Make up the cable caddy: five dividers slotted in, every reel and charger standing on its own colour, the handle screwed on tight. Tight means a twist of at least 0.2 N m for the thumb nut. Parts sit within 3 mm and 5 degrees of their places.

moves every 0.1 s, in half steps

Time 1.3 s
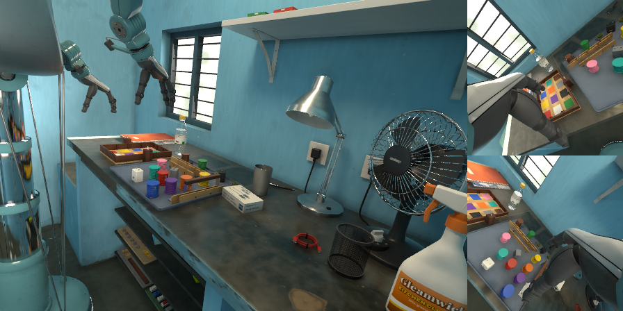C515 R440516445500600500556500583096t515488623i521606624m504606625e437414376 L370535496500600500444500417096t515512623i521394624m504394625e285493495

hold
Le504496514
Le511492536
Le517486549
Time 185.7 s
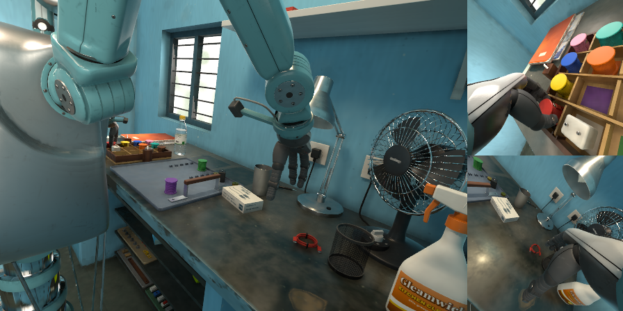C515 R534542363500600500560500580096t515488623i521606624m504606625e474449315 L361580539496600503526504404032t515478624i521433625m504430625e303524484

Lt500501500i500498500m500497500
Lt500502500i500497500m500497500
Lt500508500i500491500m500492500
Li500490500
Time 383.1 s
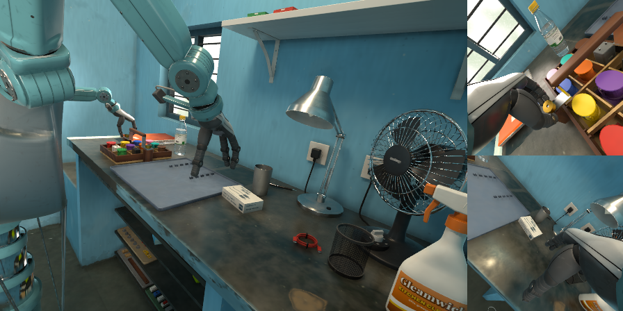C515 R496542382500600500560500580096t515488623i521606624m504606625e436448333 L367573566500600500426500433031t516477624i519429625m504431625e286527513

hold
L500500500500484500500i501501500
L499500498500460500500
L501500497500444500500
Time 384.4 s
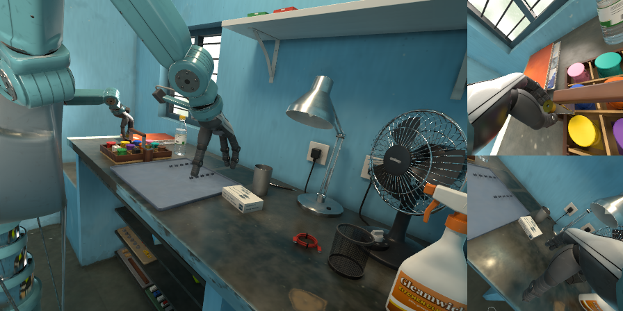C515 R496542382500600500560500580096t515488623i521606624m504606625e436448333 L367573565500600500486500401030t515476624i521431625m504431625e295531515

Lt500490500i500510500m500509500
Lt500492499i500504499m500502500
Lt501485495i499510496m501502498
Lt503474489i499517493m501505497
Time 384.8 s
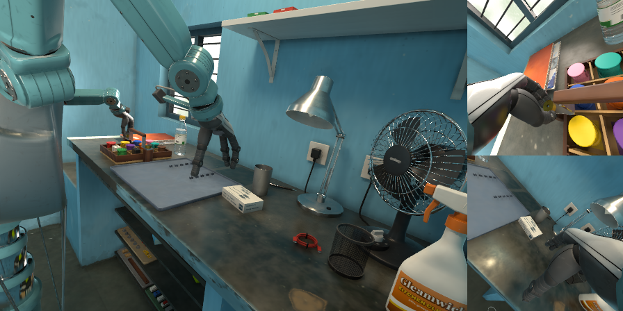C515 R496542382500600500560500580096t515488623i521606624m504606625e436448333 L367573565500600500485500401019t515469624i521434625m504436624e295531515

Lt503474489i499519493m500506497
Lt502480493i499517495m500506499
Lt502482494i499516495m500505499
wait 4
L500500500500512500500
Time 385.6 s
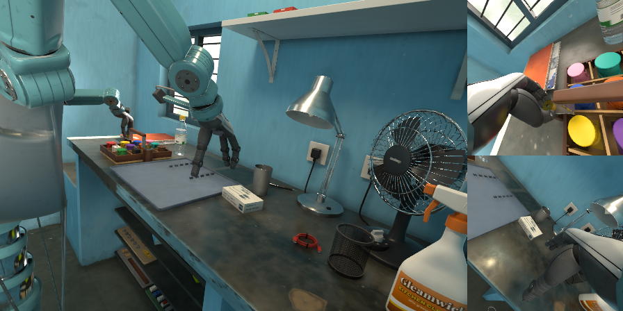C515 R496542382500600500560500580096t515488623i521606624m504606625e436448333 L367573565500600500484500401017t515468623i521435625m504438624e295531515

L500500500500530500500
L500500500500542500500e471484498
L500500500499546498500t502479492i500517494
L502500499499546498500t501476491i500519494m500504498
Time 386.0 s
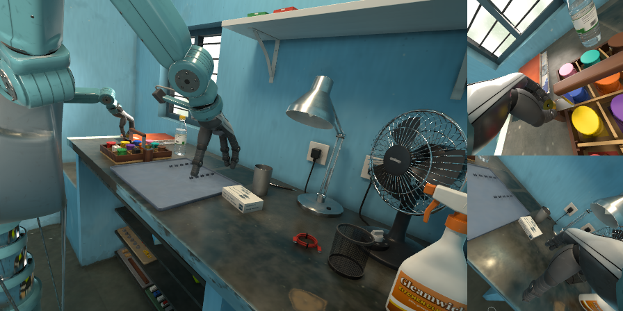C515 R496542382500600500560500580096t515488623i521606624m504606625e436449333 L367573566500600500456500410016t519468623i521434625m504440624e289529514

L502500499500546500500t499473489i500521492m500504498
L504498498500534500500t498472488i499523492
Li499523491m501504498
L504498498499506498500t497473488
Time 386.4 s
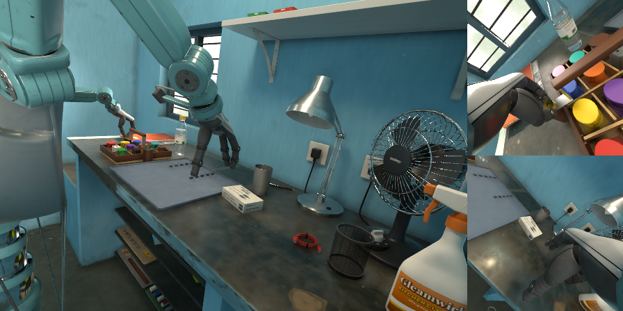C515 R496542382500600500560500580096t515488623i521606624m504606625e436449333 L367573566500600500440500420015t520467623i520434625m504440623e287527513

hold
hold
L504500498500502500500
L504500498500512500500t495473488
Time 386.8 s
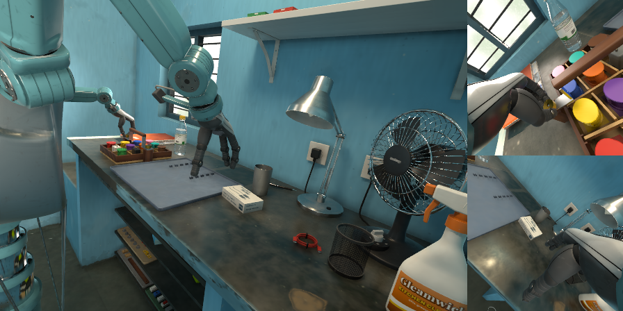C515 R496542382500600500560500580096t515488623i521606624m504606625e436449333 L367573566500600500439500421015t520467623i520434625m504440623e287527513

L504500498500522500500
L504500500500528500500
L504498498500526500500
L504498498500518500500
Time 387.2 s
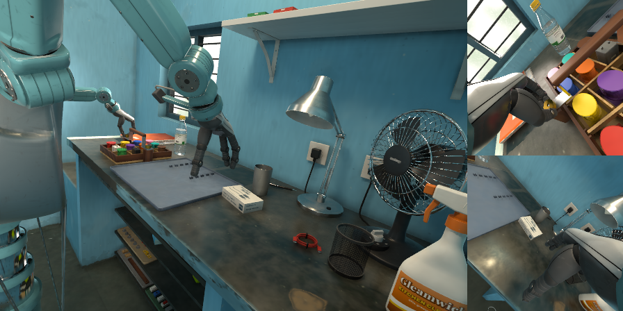C515 R496542382500600500560500580096t515488623i521606624m504606625e436449333 L367573566500600501426500432015t520467623i520433625m504441623e286527513

Lt493473488
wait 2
Lt496486495i501512496m500502499
Lt501500500i500501500m500501500
Lt500501500i500499500m500499500
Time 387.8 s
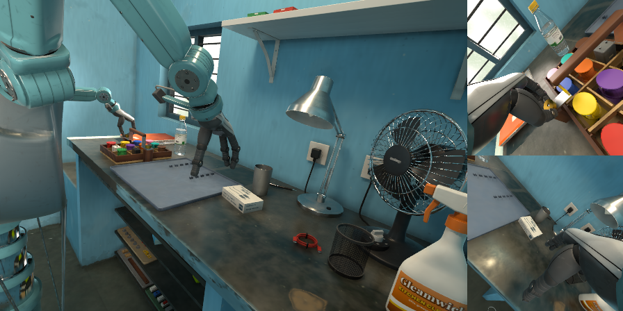C515 R496542382500600500560500580096t515488623i521606624m504606625e436449333 L367573566500600501425501434018t521469624i520432625m504441623e286527513

Lt499501500i500499500m500498500
Lt499501500i500498500m500497500
Lt499502500i500498500m500497500
Lt498507500i500495500m500492501
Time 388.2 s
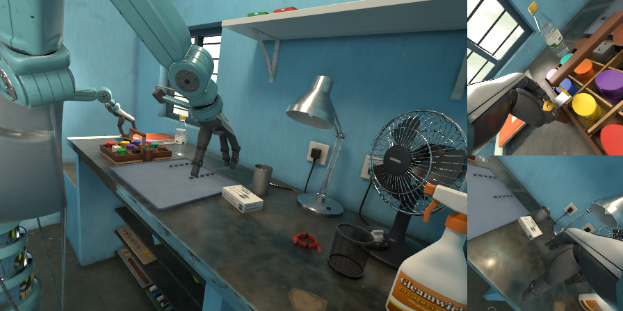C515 R496542382500600500560500580096t515488623i521606624m504606625e436449333 L367573566500600501425501434024t520472624i520430625m504436624e286527513

Lt496507500i501497500m500490501
Lt496505500i501500500m500492501
Lm500497501
Lm500500501
hold
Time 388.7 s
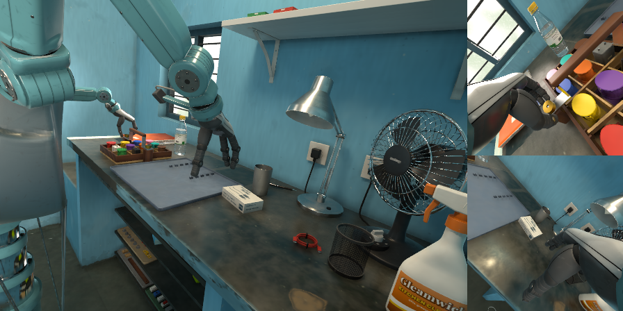C515 R496542382500600500560500580096t515488623i521606624m504606625e436449333 L367573566500600500425500434034t516478624i521429625m504428626e286527513

hold
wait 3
L500488500
L500462500
L500434500
